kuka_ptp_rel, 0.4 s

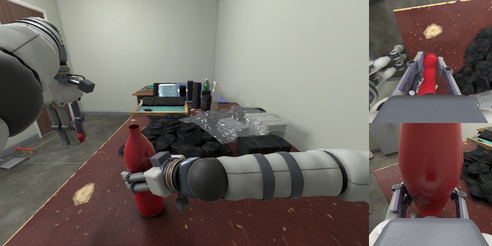R joints 116 22 83 111 -147 -43 66, 499 115 131, 61 67 -42, 76 -64 8, 71. L joints 143 -12 -70 45 62 -104 53, 528 290 227, 2 -5 -100, 99 -11 2, 31. Torso joints 386. Camera 153 0 405, 93 0 -36, 0 -100 0

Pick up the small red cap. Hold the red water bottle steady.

R: PTP_REL {A1 -0.28, A2 -0.01, A3 -0.11, A4 -0.10, A5 -0.19, A6 0.12, A7 0.07}
R: GRIP(68.9)
L: PTP_REL {A1 11.38, A2 -6.30, A3 11.26, A4 1.66, A5 -7.54, A6 -2.57, A7 27.43}
L: GRIP(0.3)
SET_torso({t1 1.0})
